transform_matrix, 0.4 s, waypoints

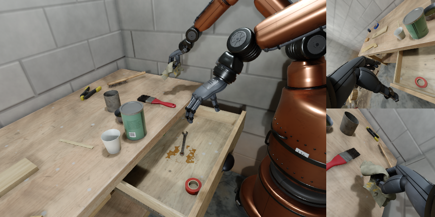R 434 -584 321, 1 0 -100, 62 -78 0, 0, tips 17 45 99, 18 60 106, 3 55 106, -10 52 103. L 559 -39 383, 0 0 -100, -100 0 0, 81, tips 13 10 103, 18 -89 104, 3 -89 105, -11 -90 102. Camera 809 395 718, -24 -81 -53, -94 32 -7
right matrix: 0.782 0.623 0.009 0.434 0.623 -0.782 0.005 -0.584 0.010 0.002 -1.000 0.321; gripper: 0.000; thumb: 0.017 0.045 0.099; index: 0.018 0.060 0.106; middle: 0.003 0.055 0.106; ring: -0.010 0.052 0.103
left matrix: 0.000 -1.000 0.000 0.559 -1.000 0.000 0.000 -0.039 0.000 0.000 -1.000 0.383; gripper: 0.081; thumb: 0.013 0.010 0.103; index: 0.018 -0.089 0.104; middle: 0.003 -0.089 0.105; ring: -0.011 -0.090 0.102

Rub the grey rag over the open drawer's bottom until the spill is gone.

right matrix: 0.777 0.630 0.009 0.432 0.630 -0.777 0.005 -0.578 0.010 0.002 -1.000 0.319; thumb: 0.017 0.065 0.085; index: 0.017 0.037 0.097; middle: 0.004 0.041 0.100; ring: -0.010 0.051 0.103
